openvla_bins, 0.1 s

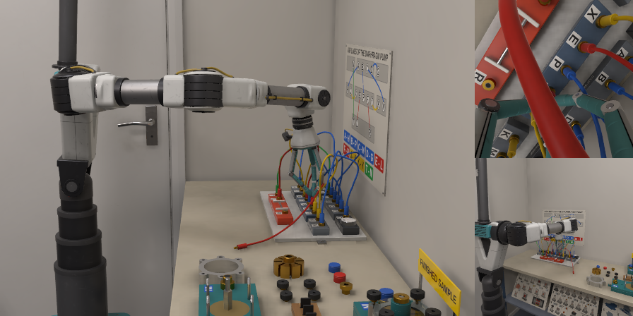R 224 105 1876, 16 96 24, 97 -19 11, 0, tips 0 -5 197, 6 3 199, -7 2 199. Base. Camera 583, 0 -98 -21

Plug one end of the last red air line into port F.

128 128 128 128 128 128 27 128 129 128 127 128 127 129 128 128 128 128 128
